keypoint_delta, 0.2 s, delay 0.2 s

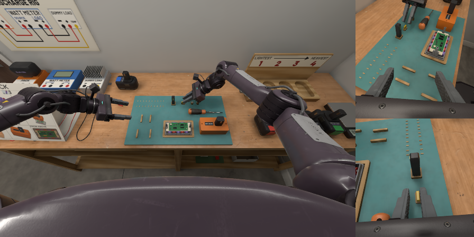R 43 590 496, -72 69 -1, 0 1 100, 18. L -233 488 346, 74 61 27, 35 0 -94, 73. Base. Head 0 58. Camera 1528, 0 85 53, 100 0 0

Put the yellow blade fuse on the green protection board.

R501500506502502503502501503 L501500499 B500500500 E499500
